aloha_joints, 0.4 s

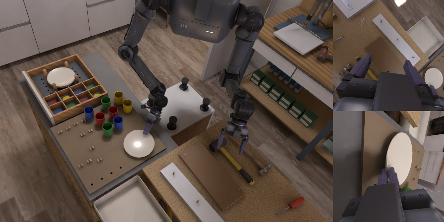R joints 12 24 -85 76 52 -50 -32, 384 -153 49, 68 -19 -71, 68 -18 71, 10. L joints 10 -3 8 110 -3 -90 -6, 559 280 355, 50 0 -87, 0 -100 1, 94. Torso joints 629. Camera 1307 22 1443, -63 -5 -78, -22 97 11
[0.175, -0.055, 0.137, 1.925, -0.044, -1.573, -0.101, 1.00, 0.210, 0.411, -1.487, 1.330, 0.905, -0.872, -0.563, 0.11, 0.629]

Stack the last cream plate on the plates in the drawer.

[0.175, -0.055, 0.137, 1.926, -0.044, -1.574, -0.101, 1.00, 0.270, 0.502, -1.506, 1.558, 0.987, -1.007, -0.688, 0.00, 0.629]
